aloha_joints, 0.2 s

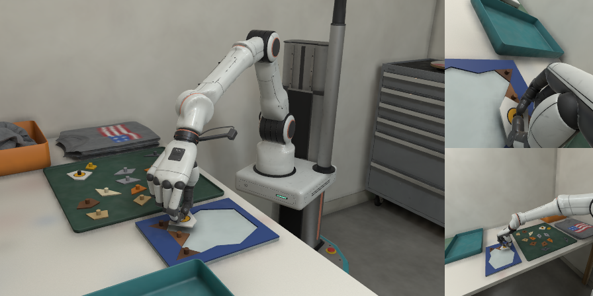R joints -6 20 93 8 33 -32, 744 121 32, 5 2 -100, 95 30 5, 0, tips 25 52 154, 26 81 156, 9 64 91, -14 60 82, -31 59 74. Torso joints 300. Base. Camera 1448 772 575, -75 -56 -35, -60 80 1
[-0.099, 0.350, 1.618, 0.137, 0.580, -0.561, 0.00, 0.025, 0.052, 0.154, 0.026, 0.081, 0.156, 0.009, 0.064, 0.091, -0.014, 0.060, 0.082, -0.031, 0.059, 0.074, 0.300, 0.000, 0.000, 0.000]

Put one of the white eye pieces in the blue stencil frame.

[-0.099, 0.359, 1.631, 0.155, 0.556, -0.569, 0.00, 0.025, 0.054, 0.153, 0.026, 0.078, 0.155, 0.009, 0.063, 0.092, -0.014, 0.059, 0.082, -0.030, 0.058, 0.074, 0.300, 0.000, 0.000, 0.000]
